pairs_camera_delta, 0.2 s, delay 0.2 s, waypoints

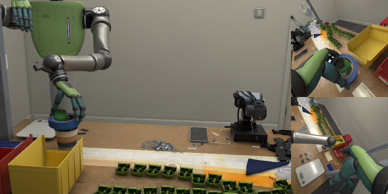R -496 -290 1436, 0 97 26, 45 23 -86, 96, tips 15 -12 123, 21 106 124, 4 106 125, -13 107 122, -28 104 102. L -299 74 1276, -13 99 -1, -91 -12 40, 96, tips 15 15 122, 21 -104 125, 4 -103 125, -13 -97 122, -28 -98 106. Camera 562, 0 -97 -26

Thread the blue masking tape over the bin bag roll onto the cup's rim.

R: position x=+0 y=+0 z=+0 | L: position x=+2 y=+11 z=+12 rotation rx=+0.0 ry=+0.0 rz=+0.1 grip=-8 thumb thumb_x=+0 thumb_y=-24 thumb_z=+5 index index_x=-2 index_y=+14 index_z=+3 middle middle_x=+2 middle_y=+11 middle_z=+1 ring ring_x=+0 ring_y=+1 ring_z=+0
